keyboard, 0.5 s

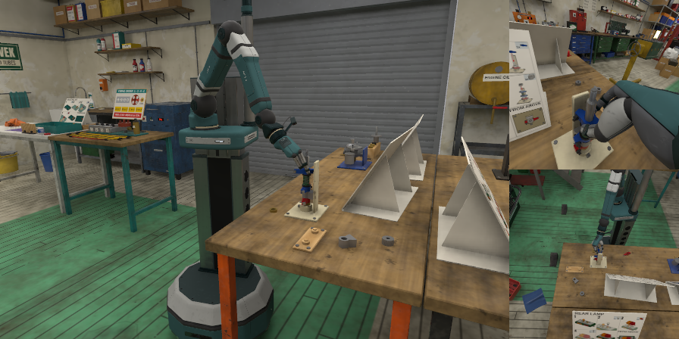R 172 310 1137, 52 85 7, 13 0 -99, 14, tips 16 25 124, 16 64 125, 6 45 63. Base. Camera 471, -1 26 97, 100 2 0

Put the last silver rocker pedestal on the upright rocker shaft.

> a23 r1 s12 e2 z11 thumb 0 -5 0 index 0 9 0 middle 0 0 7
